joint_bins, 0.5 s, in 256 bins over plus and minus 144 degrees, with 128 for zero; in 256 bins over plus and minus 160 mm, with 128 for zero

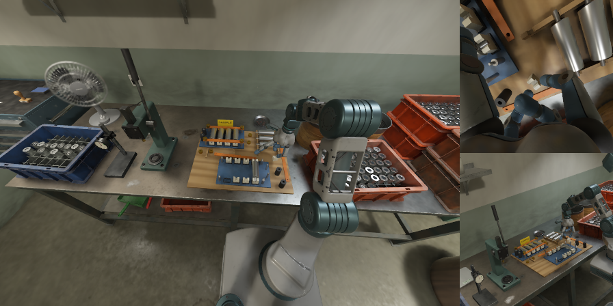R joints 37 -40 27 102 -8 52 82, 580 -48 894, -2 9 -100, 30 -95 -9, 84, tips 0 -126 135, 22 0 157, 0 -24 99, -22 0 158. Torso joints 576. Base. Head 4 50. Camera 16 169 1543, 64 5 -77, 8 -100 0

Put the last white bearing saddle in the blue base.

128 127 129 131 129 124 127 133 128 128 128 128 128 128 128 128 128 128 128 128 128 128 128 128 128 128
